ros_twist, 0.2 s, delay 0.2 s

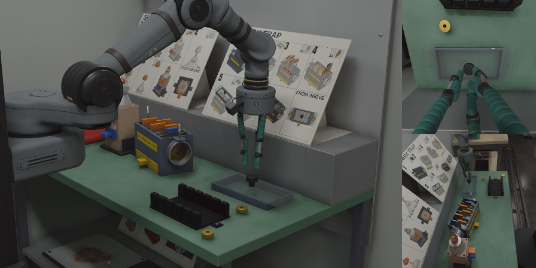R 578 -204 95, -1 0 -100, -69 72 1, 25. Camera -563 -1228 625, 65 70 -29, 73 -68 1

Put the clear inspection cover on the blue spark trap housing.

twist: {linear: {x: -0.003, y: 0.001, z: -0.099}, angular: {x: 0.00, y: 0.00, z: 0.00}}
gripper: {position: 0.046}
